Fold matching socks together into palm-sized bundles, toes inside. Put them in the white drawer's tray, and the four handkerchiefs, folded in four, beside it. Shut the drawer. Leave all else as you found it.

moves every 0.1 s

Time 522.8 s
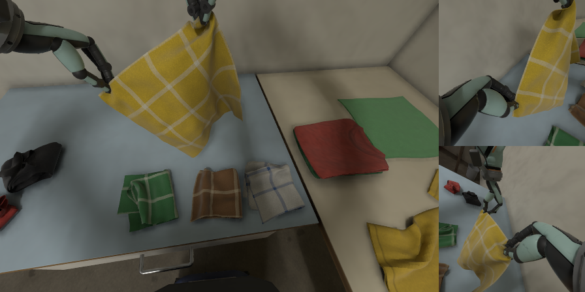C555 R495524318500600500420500561000t514540603i519545606m503538602e577517296 L453550314529595487484492402000t512458602i518455605m505455605e377525255 E495538

R507510501500514500500e506502499 L500495499502495507500
R507510502501514500500e505504500 L500495499501495506500
R506511502500514500500 L500495499501495506500
R505511501500514500500 L500495500502495507500
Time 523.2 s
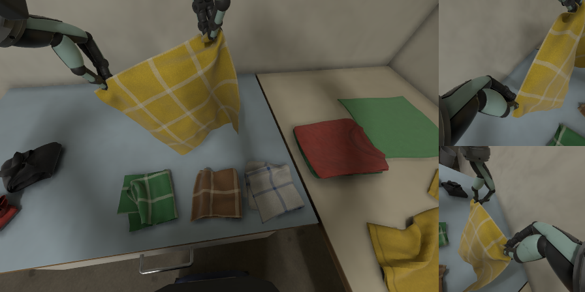C555 R498530320500600500436500576000t514540603i519545606m502538602e580517295 L452548315521597491493493401000t512458602i518455605m505455605e379522257 E495538

R505512501500515500500 L500496500502495508500
R505514501500515500500 L500496499502495507500
R505516501501516500500 L501496499502495507500
R505517501500516500500i497476487 L501496499502494508500
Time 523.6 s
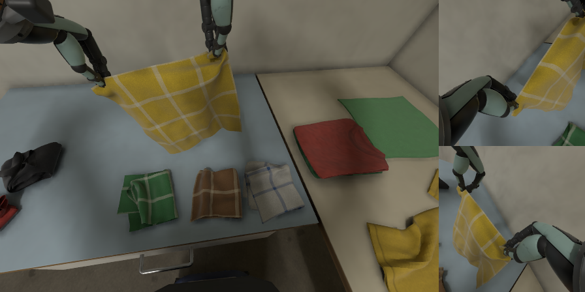C555 R500537321500600500455500590000t514540603i519545606m502538602e581516294 L451547315510599496501496400000t512458602i518455605m505455605e382519260 E495538

R504517501500516499500 L500496499501494508500
R504516501500515499500 L501497499501495507500
R503514500500514500500 L500497499502495507500
R502509500500512500500 L500497499502496506500
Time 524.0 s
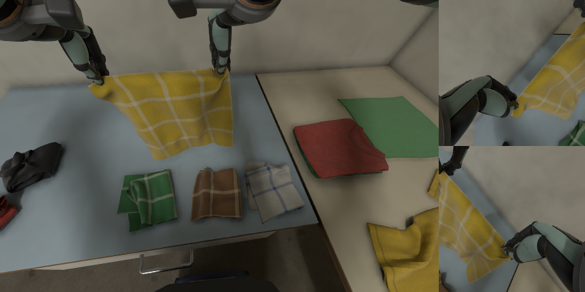C555 R501545321500600499478501597000t514540603i518545606m502539603e580514293 L451546315499600498510499401000t512458602i518455605m505455605e386515262 E495538

R501505499501510500500 L501498499501497505500
R501502499 L501498499
Rm502494497
R501498499500500500500
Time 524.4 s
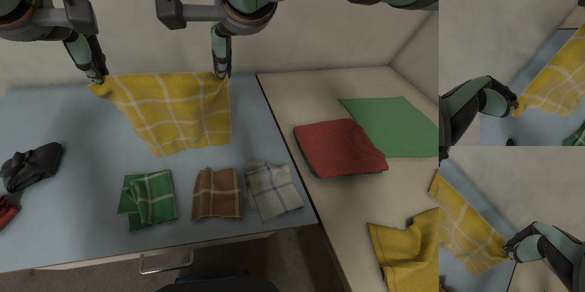C555 R501546322500600500486500599000t514540603i518545606m502539603e579512293 L451546315495600499513500401000t513458602i518455605m505455605e388513264 E495538

hold
hold
hold
R500498499 Lm499510494
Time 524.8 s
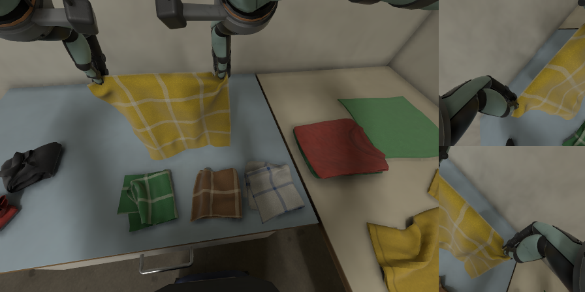C555 R502546322500600500486500599000t514540603i518545606m503539603e579512293 L451546315495600499513500401000t513458602i518455605m505455605e388513263 E495538

hold
hold
hold
hold
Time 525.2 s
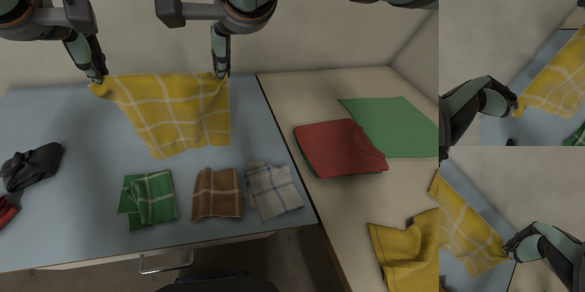C555 R501546322500600500486500599000t514540603i518545606m503539603e579512293 L451546315495600499513500401000t512458602i518455605m505455605e388513264 E495538

hold
hold
hold
hold
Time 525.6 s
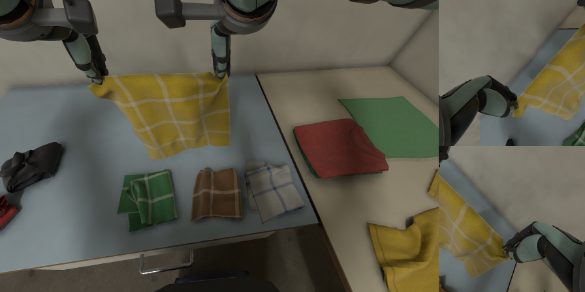C555 R501546322500600500486500599000t514540603i518545606m503539603e579512293 L451546315495600499513500401000t512458602i518455605m505455605e388513263 E495538

hold
hold
R501499499499500503500 L501499499500498503500
R501499499499500507500 L501499499499496507500
R503499499499500509500 L502499499498496509500
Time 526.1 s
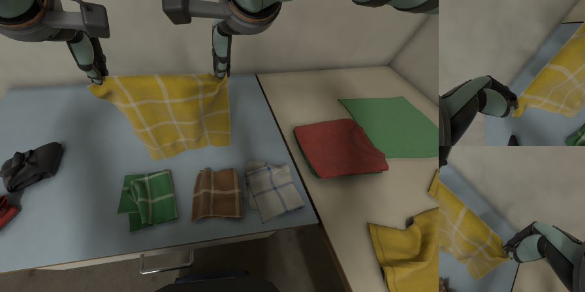C555 R501546322493600499486500599000t514540603i518545606m503539603e581513293 L451546315488599498517500401000t512458602i518455605m505455605e390512265 E495538

R503500499498500510500 L503499499497496511500
R503500499498500511500t503527483 L503500499497495512500
R502500499499500512500 L502500499497494513500
R502501499499500512500 L501499499497494513500
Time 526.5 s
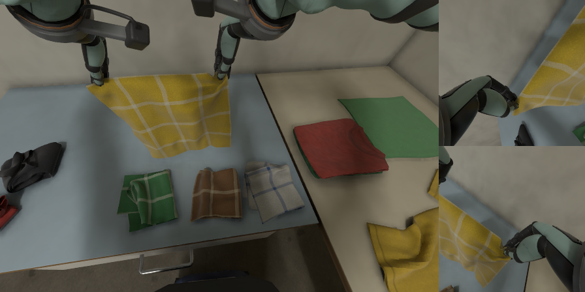C555 R501547322477597497486500599000t514540603i518545606m503539603e587519292 L451547315471595491525499403000t512458602i518455605m505454606e398506269 E495538

R502501499498500512500 L501499499498495511500
R502500499498500510500 L501499499498496510500
R501499499499500508500 L501499499498497508500
L501499499499498504500
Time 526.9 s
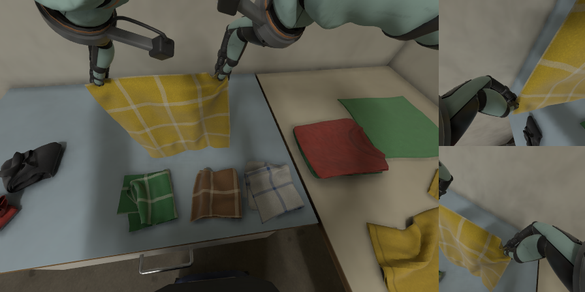C555 R502547322463593495486500599000t514540603i518545606m503539603e593524291 L451547315459590487530500405000t512458602i518455605m505454606e406500271 E495538

L500499499
hold
hold
hold
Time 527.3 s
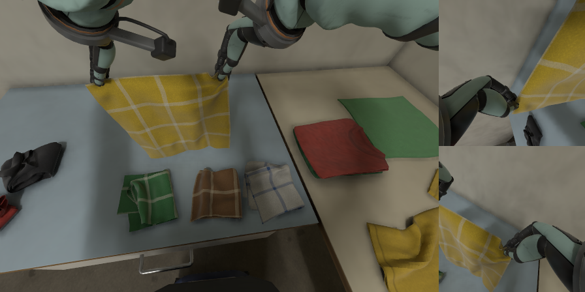C555 R502547322463593495486500599000t514540603i518545606m503539603e593524291 L451547315459590486531500405000t512458602i518455605m505454606e407500271 E495538

hold
hold
L499498499
hold
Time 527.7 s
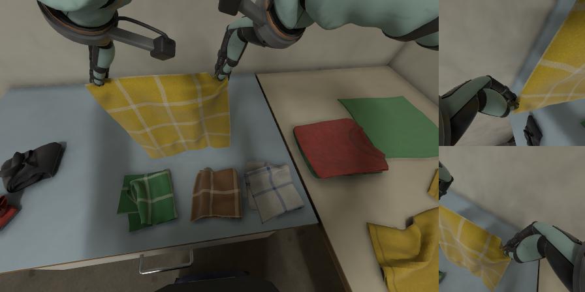C555 R502547322463593495486500599000t514540603i518545606m503539603e593524291 L451547315459590486531500405000t512458602i518455605m505454606e406500271 E495538

hold
hold
hold
hold
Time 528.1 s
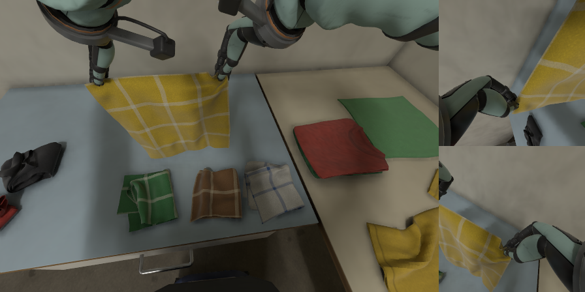C555 R502547322463593495486500599000t514540603i518545606m503539603e593524291 L451547315459590486531500405000t512458602i518455605m505454606e406500271 E495538

hold
hold
hold
hold
hold
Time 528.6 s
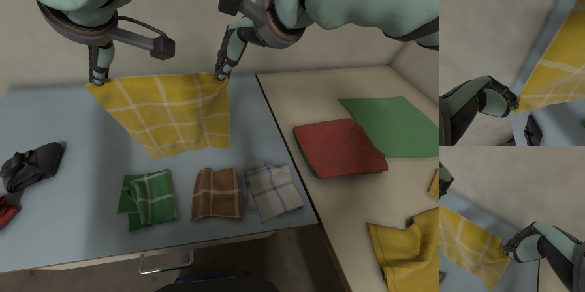C555 R502547322463593495486500599000t514540603i518545606m503539603e593524291 L451547315459590486531500405000t512458602i518455605m505454606e406500271 E495538

hold
hold
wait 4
R501502499500500499500 L501502499
R502505500500500498500 L502506500
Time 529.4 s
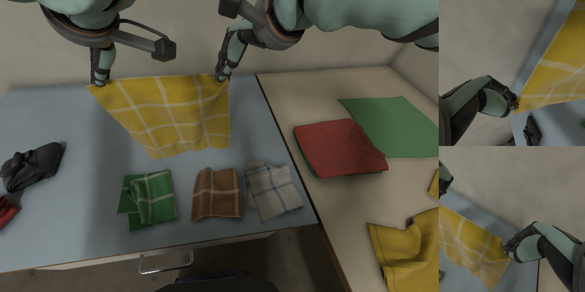C555 R502548322464593495486500599000t514540603i518545606m503539603e593524291 L451548315459590486531500405000t512458602i518455605m505454606e407500271 E495538

R503507501 L503509502
R504507502501500498500e501509502 L505509502
R506506503 L507507502500501500500
R507505503 L507505503501502500500
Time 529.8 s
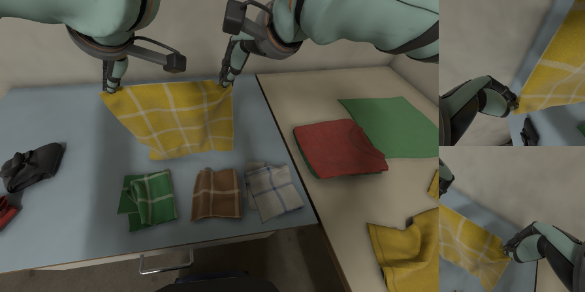C555 R504552323466594495486500599000t514540603i518545606m503539603e594527291 L453552317458590487530500404000t512458602i518455605m505454606e408502274 E495538

R508505503 L507505503501502500500
R508505504 L508505504500502500500
R507505506 L507505505500502500500
R505505507 L505505506500502499500
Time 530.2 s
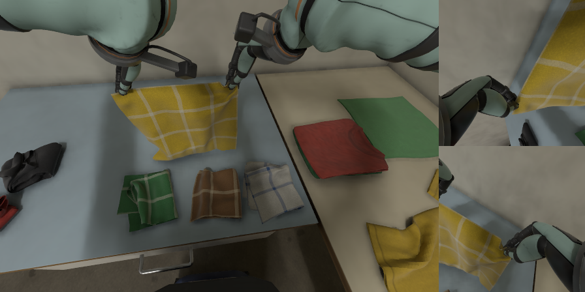C555 R507555326466594495486500599000t514540603i518545606m503539603e597530290 L456555320458590488527500404000t512458602i518455605m505454606e411504277 E495538

R504504508 L504505508500503499500
R504505509 L503505508501503499500
R503506509 L502506509501503499500
R501506510 L502506510501503499500
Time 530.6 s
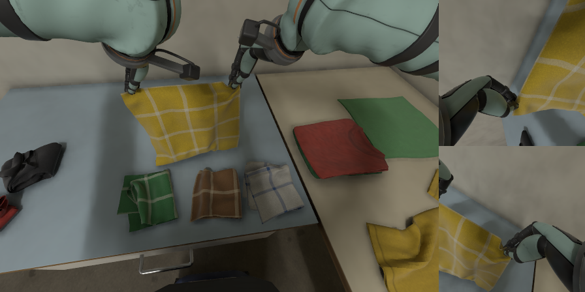C555 R509558331466594495486500599000t514540603i518545606m503539603e598533290 L458558324459591490522500403000t512458602i518455605m505454606e411508279 E495538

R500507511 L500507511500504499500
R499508512 L498508512500505499500e495521508
R498508513 L497509512501505499500e494522508
R498509513 L498509512501504499500e496521506
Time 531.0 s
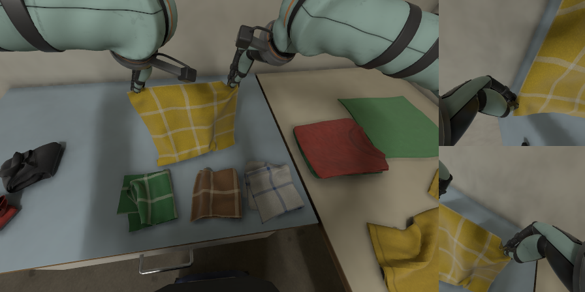C555 R509562336466594495486500599000t514540603i518545606m503539603e597536291 L458562330459591493516500401000t512458602i518455605m505454606e409515282 E495538

R498509512 L498509512501503499500
R498510511 L498510511500502500500
R498511511 L498512511500501500500
R498512511 L498512511
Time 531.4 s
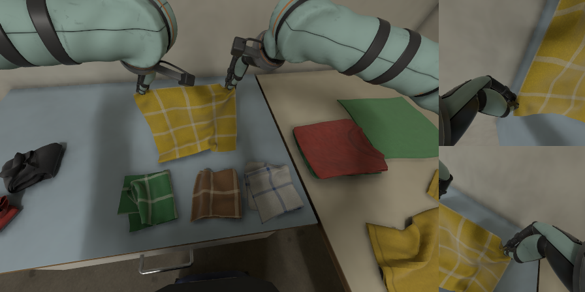C555 R508568343466594495486500599000t514540603i518545606m503539603e594540293 L457568336460591494514500401000t512458602i518455605m505454606e409522284 E495538

R498512511 L498512511
R498512510 L498512510
R498512509 L499511509
R499511509 L499511509
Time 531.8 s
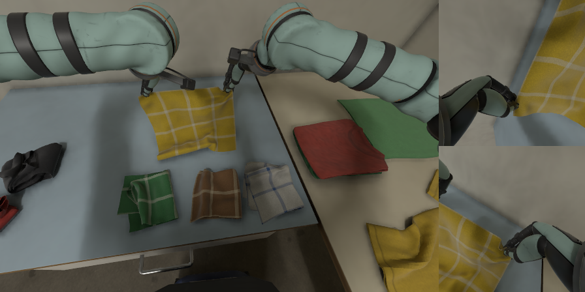C555 R507574347467594495486500599000t514540603i518545606m503539603e592544294 L456574341460591494514500401000t512458602i518455605m505454606e410528286 E495538

R499510509 L498511509
R498511509 L498511508
R498511508 L498512508
R498511508 L499512508
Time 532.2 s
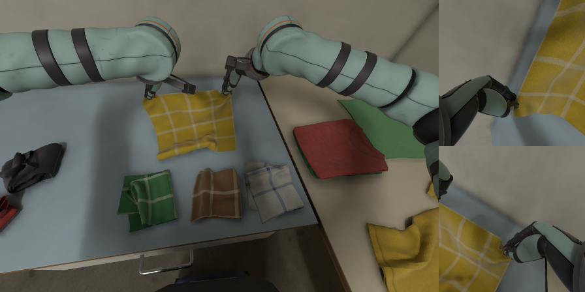C555 R506580352466594495486500599000t514540603i518545606m503539603e590548295 L456580346460591494514500401000t512458602i518455605m505454606e411532287 E495538

R499511508 L499511508
R499511507 L499510507
R499507505 L499507504
R499504503 L499504502
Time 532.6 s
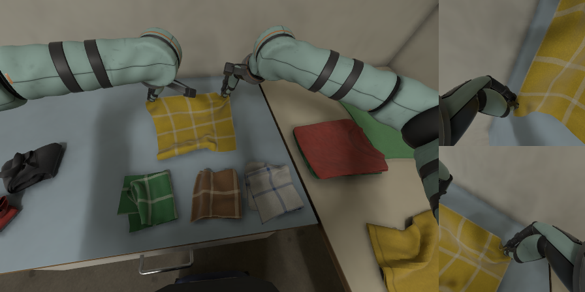C555 R506584355466594495486500599000t514540603i518545606m503539603e589551296 L455585349460591494514500401000t512458602i518455605m505454606e412536288 E495538

hold
L500499499
hold
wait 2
R500499502502500500500 L499499503502500500500
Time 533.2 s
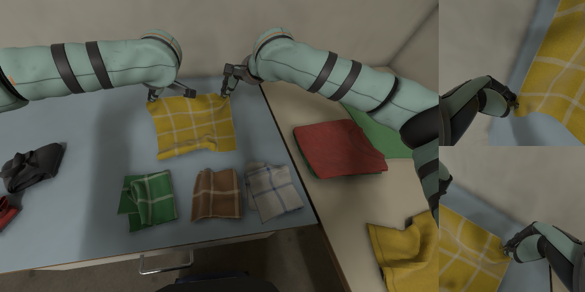C555 R506585355466594495486500599000t514540603i518545606m503539603e588552296 L455585349460591495513500401000t512458602i518455605m505454606e412537289 E495538

R499500507503500501500 L498500507504500500500
R498502512504500501500 L498502511505500501500
R497503515506500501500 L498502515505500501500
R497502516506500501500 L497502516505500501500
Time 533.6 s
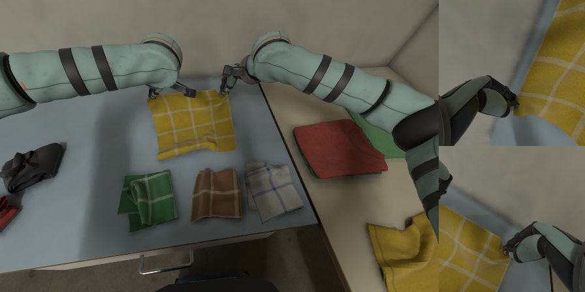C555 R505586361465594501486494599000t514540603i518545606m503539603e587554297 L454586355459591500514506401000t512458602i518455605m505454606e413539289 E495538

R498501516506501501500 L497502515506501501500
R498502515506501501500 L498502515506501500500
R498502514506500501500 L498502514506500500500
R498502513506500501500 L498502513506500501500
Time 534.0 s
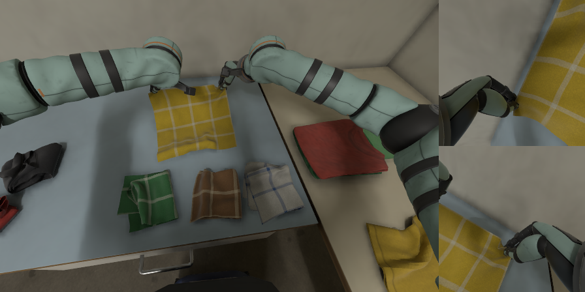C555 R504588369464593509487485598000t514540603i518545606m503539603e584557298 L454588362458591508513514402000t512458602i518455605m505454606e415542290 E495538

R498501512506500501500 L498501513506500501500
R498501512505500500500 L498501512506500501500
R498501512505500500500 L498501511505500501500
R498500512505500501500 L498501512504500500500
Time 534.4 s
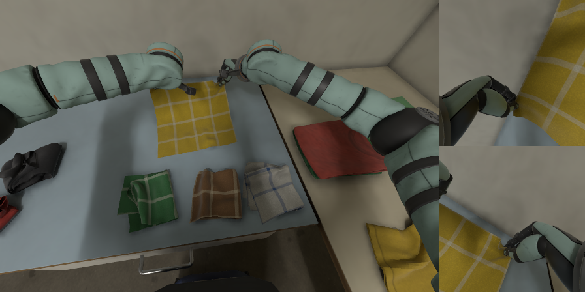C555 R503589375464592516486478597000t514540603i518545606m503539603e581559298 L453589369457589515513522403000t512458602i518455605m505454605e417544291 E495538

R498500511504500501500 L498500511504501500500
R498500508503501501500 L498500508504501501500
R499499505503501500500 L499499505503500500500
R499499502502500500500
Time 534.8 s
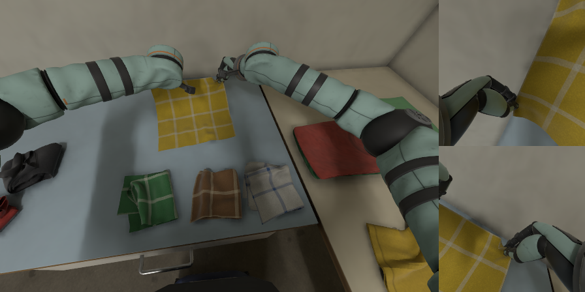C555 R503590379463591520487473595000t514540603i518545606m503539603e578560299 L452590373457588519513527405000t512458602i518455605m505454605e419546291 E495538

L500498499501500500500
hold
hold
R501498496499500499500 L500497495499500499500
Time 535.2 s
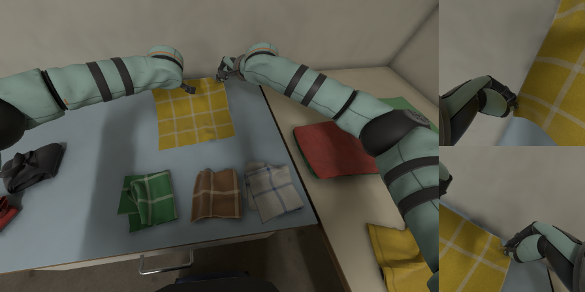C555 R502590380463590521487473595000t514540603i518545606m503539603e578561299 L452590373457588520513528405000t512458602i518455605m505454605e419546291 E495538

R501497493498500498500 L501495491498499498500
R501497491497499498500 L502493486497499498500
R502497489496499498500 L503493482496500498500
R502497488496499498500 L503493482496499498500
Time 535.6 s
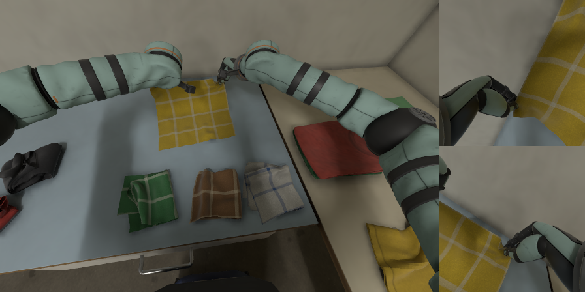C555 R503589376465592516486477596000t514540603i518545606m503539603e579559298 L453588368459590516514523404000t512458602i518455605m505454605e416544290 E495538

R502498488496499498500 L503494483496499498500
R502499489495499498500 L504494485495499499500
R502498490495498499500 L504494485495498499500
R502498490495498499500 L503495485495498499500
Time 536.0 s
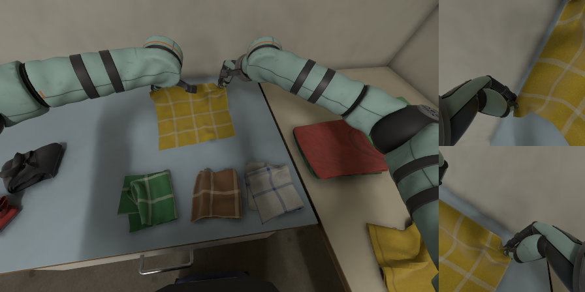C555 R504589372467594509483484597000t514540603i518545606m503539603e581558298 L455586361461592509516516403000t512458602i518455605m505454606e415542290 E495538

R502498489495499499500 L503496485495498499500
R503498489497499499500 L504497484496498499500
R503499489499498500500 L504498484498498500500
R503501488499498500500 L504500484e501496501
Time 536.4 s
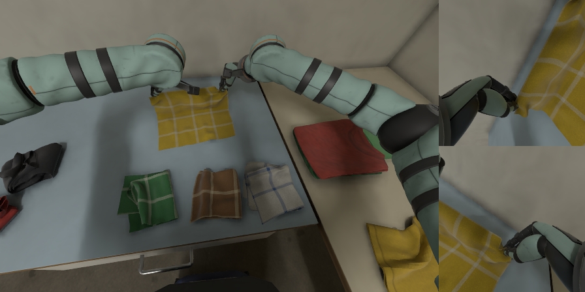C555 R505590367468595504481489598000t514540603i518545606m503539603e584557297 L456585355462592503519511402000t512458602i518455605m505458603e414541290 E495538

R503501488 L504502485499498500500
R503502488500498500500 L504502485
R503502488 L504502485500498500500
R503503488501499500500 L504503485502498500500
